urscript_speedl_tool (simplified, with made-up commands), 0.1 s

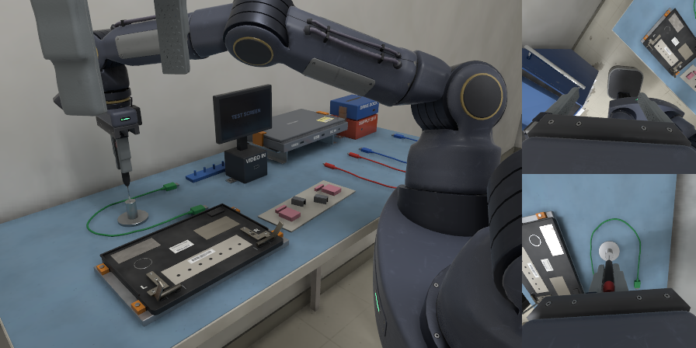R -284 307 761, 0 100 -1, -60 0 80, 15. L -81 44 269, 0 100 0, 21 0 98, 110. Base. Camera 435, -1 40 92, 100 2 0

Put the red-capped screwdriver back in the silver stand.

right: speedl(in_tool([0.000, 0.001, 0.062, 0.00, 0.00, 0.00]), a=5)
right: rq_move(255)
left: speedl(in_tool([0.000, 0.000, 0.000, 0.00, 0.00, 0.00]), a=5)
left: rq_move(0)
set_base([0.000, 0.000, 0.00])
